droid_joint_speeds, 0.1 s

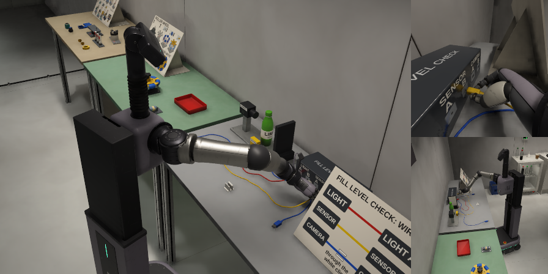R joints 99 63 42 87 33 68 3, 534 -488 49, 67 -26 -69, -36 -93 0, 1, tips 12 30 104, 14 50 105, 5 38 53, -9 36 47. Torso joints 787. Base. Camera -745 -1107 1176, 60 59 -54, 70 -71 1

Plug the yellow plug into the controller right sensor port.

[-0.02, -0.08, 0.02, -0.11, 0.06, -0.04, -0.03, 1.00, 0.000, 0.000, 0.000, 0.000, 0.000, 0.000, 0.000, 0.000, 0.000, 0.000, 0.000, 0.000, 0.000, 0.000, 0.000, 0.00]
